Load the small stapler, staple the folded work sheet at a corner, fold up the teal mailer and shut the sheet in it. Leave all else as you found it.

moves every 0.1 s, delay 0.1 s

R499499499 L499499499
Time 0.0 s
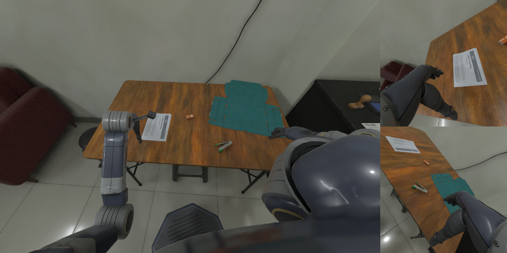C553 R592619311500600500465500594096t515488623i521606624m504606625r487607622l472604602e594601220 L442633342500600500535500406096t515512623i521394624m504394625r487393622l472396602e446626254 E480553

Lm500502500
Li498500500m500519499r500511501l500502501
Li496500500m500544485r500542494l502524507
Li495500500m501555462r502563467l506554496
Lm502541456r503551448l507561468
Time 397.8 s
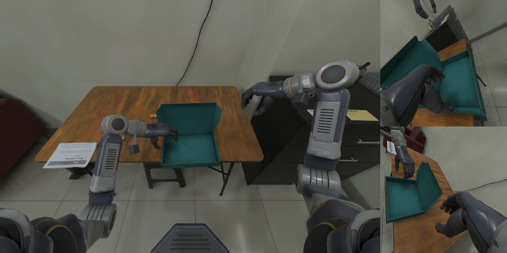C548 R561586349487598512427482566036t515521624i521572626m504572625r488573621l473574609e596603286 L475628338520597510413522455067t515495624i521412625m504414625r487412622l472416609e431627265 E500548

L469494473505485493500t500490500i500510500m500505500r500505500l500503500
L470495473505485493500t500497500i500505500m500505500r500505500l500501500
L472495474505486493500t500497500r500503500
L476496478504488494500t500499500i500501500m500501500
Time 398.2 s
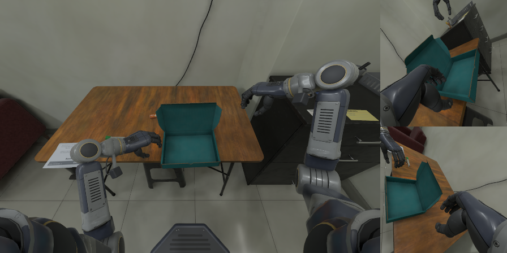C548 R561586349487598512427482566036t515521624i521572626m504572625r488573621l473574609e596603286 L461624325527593526432538438047t515486625i521423626m504423625r487422622l473421609e446634242 E500548

L481497483503491496500t501492499i500505499m500502499
L489498490502495498500t500498500i500501500m500501500
Li500499500m499500500
hold
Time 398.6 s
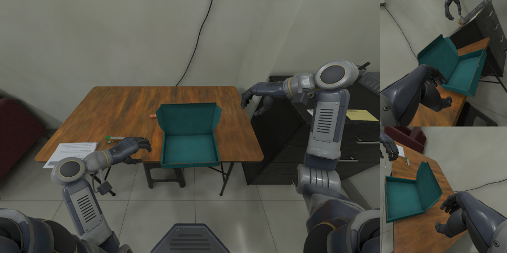C548 R561586349487598512427482566036t515521624i521572626m504572625r488573621l473574609e596603286 L456623321528590532439543433041t515481624i521426625m504424625r487423622l473421609e453634237 E500548

hold
hold
hold
B500503500
L499500499 B499513500
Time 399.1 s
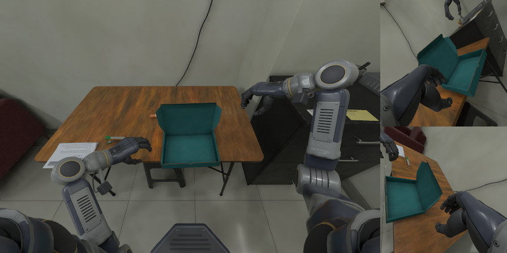C548 R561586349487598512427482566036t515521624i521572626m504572625r488573621l473574609e596603286 L456623321528591531439542433044t515482625i521424625m504424625r487423622l473421609e452634237 E500548

B498526500
L495501499500500499500 B497539500
B496550501
L497500499 B495557501
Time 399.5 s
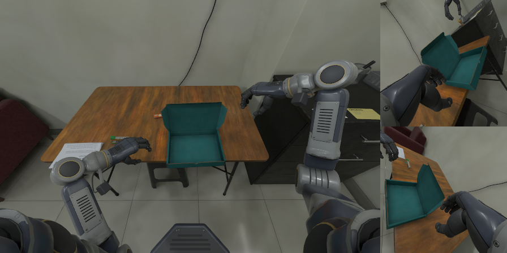C548 R560587349487598512427482566036t515521624i521572626m504572625r488573621l473574609e594603286 L454623321528591531439542433044t515482625i521424625m503424625r487423622l473421609e451634237 E500548

B495559501
B495558500
B495554500
B496548500
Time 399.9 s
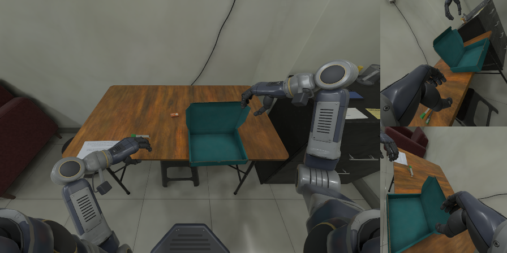C548 R561586349487598512427482566036t515521624i521572626m504572625r488573621l473574609e594603285 L456624321529591531439543433044t515482625i521424625m503424625r487423622l473421609e450634237 E500548

B497538501
B498526500
B499512500
hold
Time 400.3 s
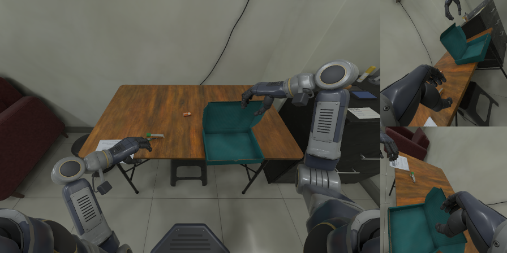C548 R562586349488599512427483566036t515521624i521572626m504572625r488573621l473574609e598603286 L456624321529590531439543433044t515482625i521424625m503424625r487423622l473421609e454634237 E500548

hold
hold
hold
hold
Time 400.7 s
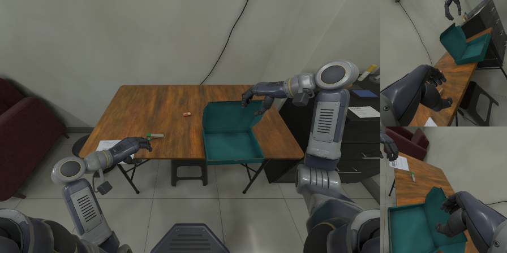C548 R561586349487598512427482566036t515521624i521572626m504572625r488573621l473574609e595603286 L455623321528591531439542433044t515482625i521424625m503424625r487423622l473421609e452634237 E500548

hold
hold
hold
hold
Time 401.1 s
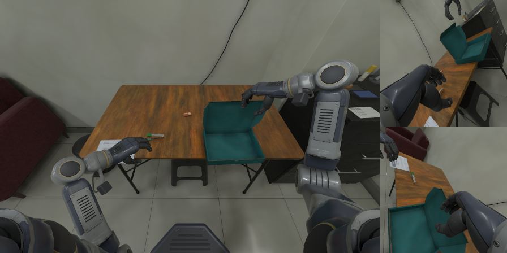C548 R561586349487598512427482566036t515521624i521572626m504572625r488573621l473574609e596603286 L456624321529591531439542433044t515482625i521424625m503424625r487423622l473421609e453634237 E500548

Lt500505500i499494501m501507497r500503499
Lt500514501i498484501m501521485r501517492l501510499
Lt500522500i495477500m502531465r502533474l504527489
Lt500522499i495479498m502524458r502532456l506538469
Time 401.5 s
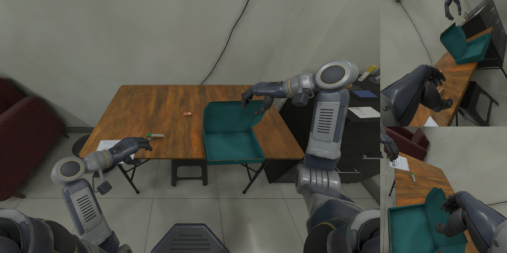C548 R561586349487598512427482566036t515521624i521572626m504572625r488573621l473574609e596603286 L456624321529591531439542433048t515487625i520417626m504433620r488428620l473423609e452634237 E500548

Lt500517498i496487497m502511467r502518455l504528456
Li499494498m501503487l502512466
Lm500501494l500501482
Lm500500497l501500497
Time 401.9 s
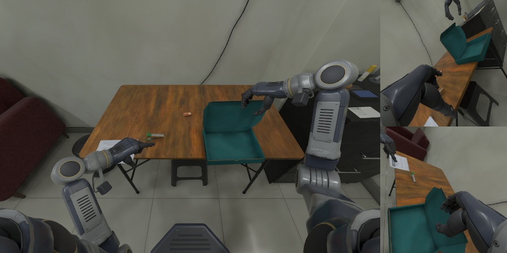C548 R561586349487598512427482566036t515521624i521572626m504572625r488573621l473574609e596603286 L456624321529591531439542433070t515511623i515395624m506457578r490460568l478462565e452634237 E500548

L496501499501499499500t500495501i500506502r500500499l501500496
L487506497503496498500t500486502i499512502
L477511495506493496500t500485501i500512501
L469515495508490494500t500488500i500511500
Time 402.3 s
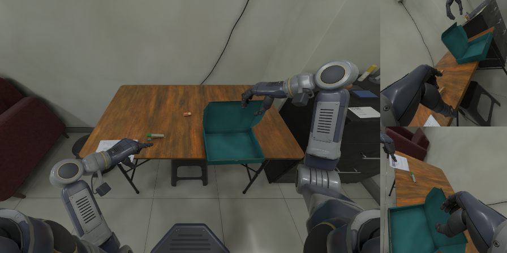C548 R561586349487598512427482566036t515521624i521572626m504572625r488573621l473574609e596603286 L452625321529589535443546432057t515503625i515404626m506457574r490460566l479461560e457633235 E500548

L465517495509489493500t500491499i500510499
L464519494510488493500t500488500i500512500
L463519494510488493500t500489500i500512500
L463519494509488493500t500495500i500505500
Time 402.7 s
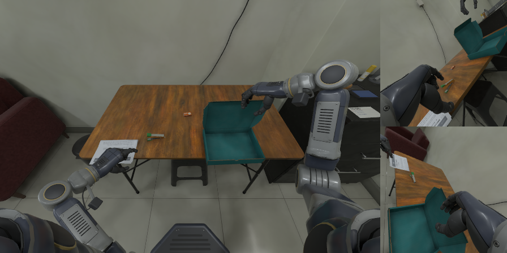C548 R561586349487598512427482566036t515521624i521572626m504572625r488573621l473574609e596603286 L437633319531579553461561431036t515489624i515417625m506457574r490460566l479461560e465632233 E500548

L464519494509488493500t500498500i500504500
L464519495510488493500t500498500i500502500
L464518495510488494500i500505500m500500499r500500499
L464518495509488494500t500501500i500501500m500499500
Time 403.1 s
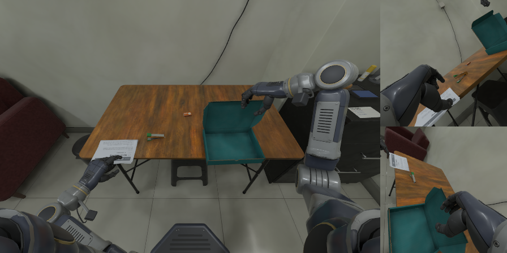C548 R561586349487598512427482566036t515521624i521572626m504572625r488573621l473574609e596603286 L420641318528566569481575436029t515484624i515423625m506457574r490460566l479461560e465632235 E500548

L465520496509489493500t500499500
L468523500509489494500
L474525505507491495500
L486524512503495497500m500501500r500500501
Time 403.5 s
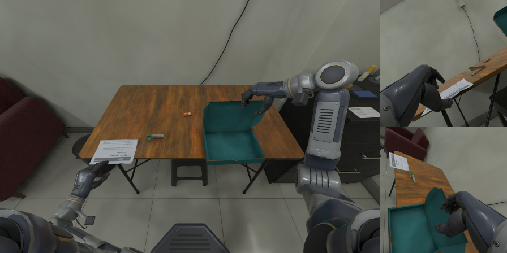C548 R561586349487598512427482566036t515521624i521572626m504572625r488573621l473574609e596603286 L405650318521554582498584446028t515483624i515424625m506456574r490460566l479461559e460633238 E500548

L496520514
L501510508
hold
L500500499
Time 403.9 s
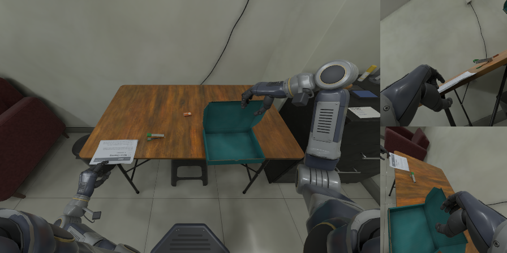C548 R561586349487598512427482566036t515521624i521572626m504572625r488573621l473574609e596603286 L403657322519552583501585447027t515483624i515424625m506457574r490460566l479461559e457634238 E500548

L500500499
L500499502
L500499509
L500500516
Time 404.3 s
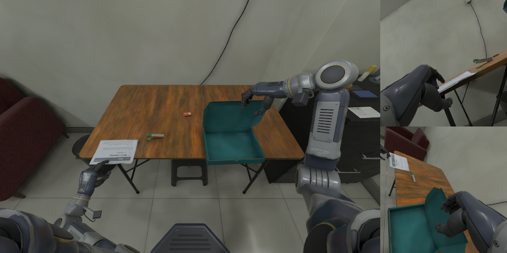C548 R561586349487598512427482566036t515521624i521572626m504572625r488573621l473574609e596603286 L403657324519552583501585447027t515483624i515424625m506457574r490460566l479461559e456634238 E500548

L501500519
L501499516
L500499508
hold
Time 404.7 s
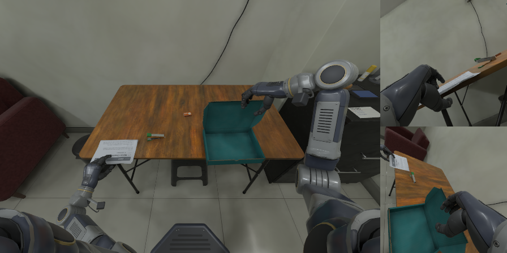C548 R561586349487598512427482566036t515521624i521572626m504572625r488573621l473574609e596603286 L404657331519552583501584446027t515483624i515424625m506457574r490460566l479461559e454634239 E500548

hold
Lt500498500i500502500
Lt500495500i500505500
Lt500495500
Lt500495500i500505500
Lt500496500i500505500
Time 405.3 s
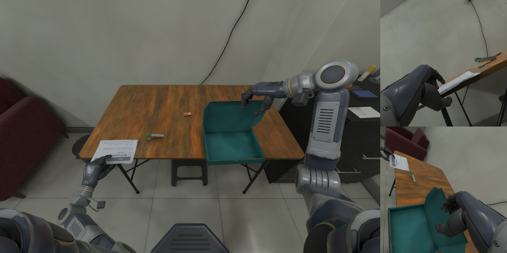C548 R561586349487598512427482566036t515521624i521572626m504572625r488573621l473574609e596603286 L403657331519552583501584447022t515479625i515428625m506457574r490460566l479461559e454634239 E500548

Lt500496500i500505500
Lt500496500i500505500
Lt500495500i500505500
Lt500495500i500505500
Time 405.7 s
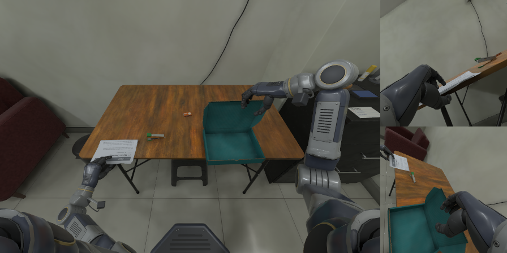C548 R561586349487598512427482566036t515521624i521572626m504572625r488573621l473574609e596603286 L403657331519552583501584447013t515474625i515434626m506457574r490460566l479461559e454634239 E500548

Lt500495500i500505500
Lt500495500i501505500
Lt500495500i501506500
Lt500495500i501506500
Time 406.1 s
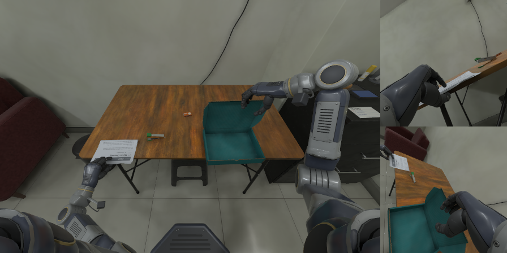C548 R561586349487598512427482566036t515521624i521572626m504572625r488573621l473574609e596603286 L403657331519552583501584447004t515468625i516440626m506457574r490460566l479461559e454634239 E500548

Lt500495500i500506500
Lt499495500i500506500
Lt500495500i501506500
Lt500495500i501506499
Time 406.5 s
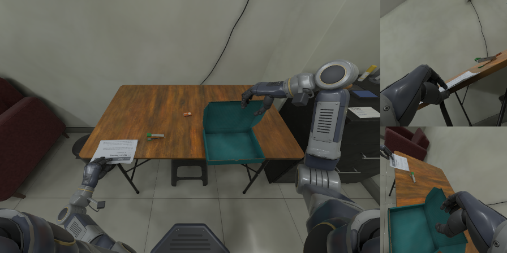C548 R561586349487598512427482566036t515521624i521572626m504572625r488573621l473574609e596603286 L403657331519552583501584447000t515462625i516446626m506457574r490460566l479461559e454634239 E500548

Lt500493499i501506498
Lt500492499
Lt500494499i500503499
Lt501493497i501508497m500500499r500500499
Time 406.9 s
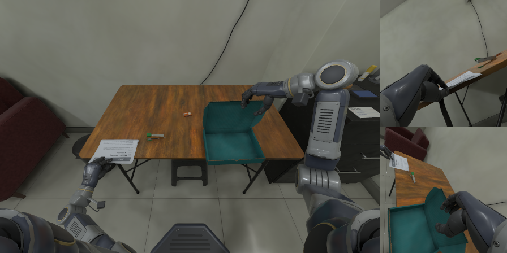C548 R561586349487598512427482566036t515521624i521572626m504572625r488573621l473574609e596603286 L403657331519552583501584447000t515460625i516446626m506457574r490460566l479461559e454634239 E500548

Lt501489496i502514496m500500497r500500497l500499498
Lt502487495i503516495l501500497
Lm500500497r500500497l501500497
Lm500500497r500500497l501499497
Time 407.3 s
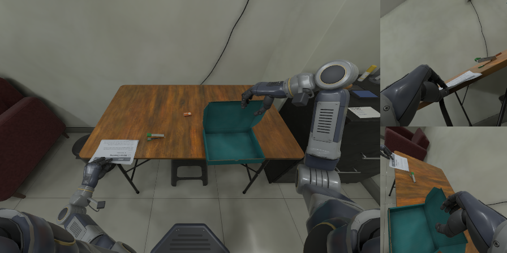C548 R561586349487598512427482566036t515521624i521572626m504572625r488573621l473574609e596603286 L403657331519552583501584447000t515461625i517447626m506457572r490460564l479461557e454634239 E500548

Lt501484495m500500497r500500497l501500497
Li501514495m500500497r500500497l500500498
Lm500500497r500500497l500500498
Lm500500497l500499498
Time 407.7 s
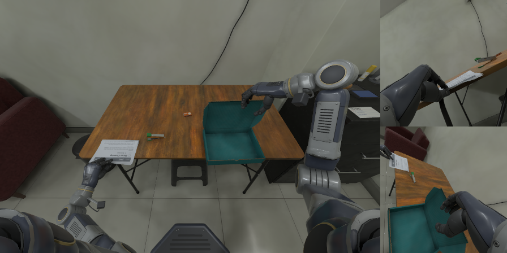C548 R561586349487598512427482566036t515521624i521572626m504572625r488573621l473574609e596603286 L403657331519552583501584447000t515461626i517448626m506457568r490460560l479461554e454634239 E500548

Lm500500497r500499497
L500499500m500500497l500499499
L500490499499500500500m500499498l500499499
L500478498497500500500r500499499
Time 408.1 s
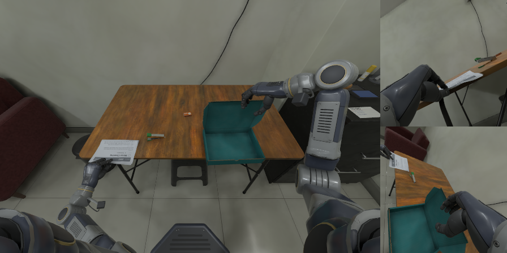C548 R561586349487598512427482566036t515521624i521572626m504572625r488573621l473574609e596603286 L403657331519552583501584447000t515461626i516448626m506457565r490459557l479460552e454634239 E500548

L500469499495500500500m500499499l500499499
L500462501493500500500m500499499r499499499
L500455505490500500500r499499499
L500450508487500500500r500498499
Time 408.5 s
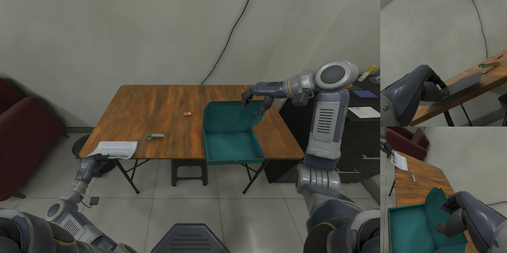C548 R561586349487598512427482566036t515521624i521572626m504572625r488573621l473574609e596603286 L403644331519559579501580440000t515461626i516448626m506455563r490459556l478458551e456634238 E500548

L500448510487500499500
L500449510487500499500r500499500
L500455508488500499500e465498514
L500464506490499499500
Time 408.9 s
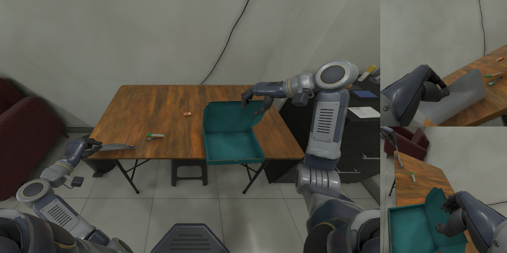C548 R561586349487598512427482566036t515521624i521572626m504572625r488573621l473574609e596603286 L403623335519573565501566425000t515461626i516448626m506455563r490457556l478458551e447634242 E500548

L499479503
L500491501499500500500
hold
hold
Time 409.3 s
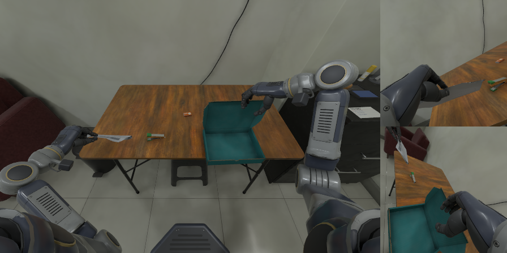C548 R561586349487598512427482566036t515521624i521572626m504572625r488573621l473574609e596603286 L403613337519579558502559419000t515461626i516448626m506455563r490457556l478458551e438633246 E500548

hold
hold
L500500499
hold
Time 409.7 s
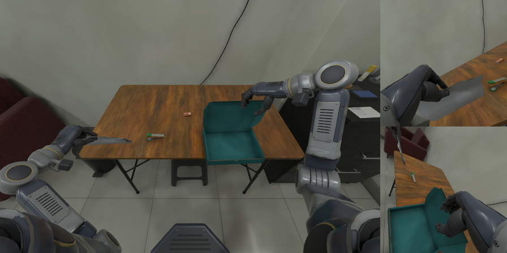C548 R561586349487598512427482566036t515521624i521572626m504572625r488573621l473574609e596603286 L403613337519579558502559419000t515461626i516448626m506455563r490457556l478458551e438633246 E500548

hold
hold
hold
hold
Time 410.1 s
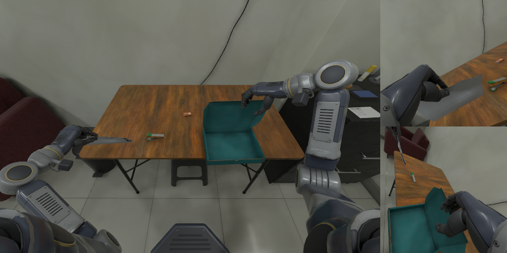C548 R561586349487598512427482566036t515521624i521572626m504572625r488573621l473574609e596603286 L403613337519579558502559419000t515461626i516448626m506455563r490457556l478458551e438633246 E500548

hold
B500494500
B501483500
L503499499499500500500 B502469500
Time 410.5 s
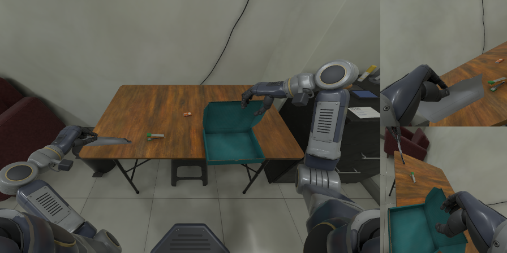C548 R561586349488598512427483566036t515521624i521572626m504572625r488573621l473574609e599603286 L404613337520579558502559419000t515461626i516448626m506455563r490457556l478458551e441633246 E500548

B502457500
B502447500
B503442500
B503441500
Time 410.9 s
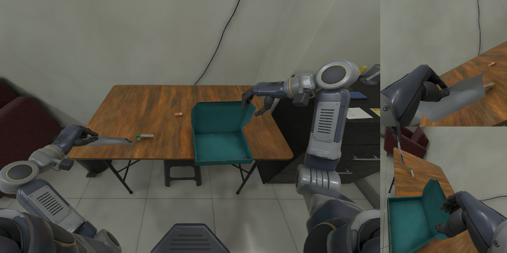C548 R562586349487598512427482566036t515521624i521572626m504572625r488573621l473574609e600603286 L404613337520579558502558419000t515461626i516448626m506455563r490457556l478458551e442633246 E500548

B502443500
B502449500
L498499498 B502458500
B502469500
